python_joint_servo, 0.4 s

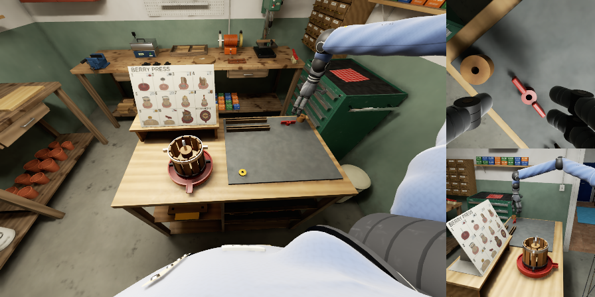R joints 116 55 -133 81 -72 18 -17, 805 -619 992, 0 1 -100, -65 76 1, 66, tips 0 -45 176, 15 43 178, -15 43 178. Torso joints 732. Base. Head -10 50. Camera 132 -22 1543, 63 -11 -77, -18 -98 0
arm.servo_j([2.031, 0.963, -2.314, 1.416, -1.254, 0.312, -0.298])
arm.gripper.move(0.066)
arm.move_thumb(0.000, -0.045, 0.176)
arm.move_index(0.015, 0.043, 0.178)
arm.move_middle(-0.015, 0.043, 0.178)
torso.move(0.732)
base.move(0.000, 0.000, 0.000)
head.move(-0.182, 0.870)

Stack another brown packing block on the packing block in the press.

arm.servo_j([1.951, 0.938, -2.326, 1.194, -1.228, 0.359, -0.466])
arm.move_index(0.015, 0.044, 0.178)
arm.move_middle(-0.015, 0.044, 0.178)
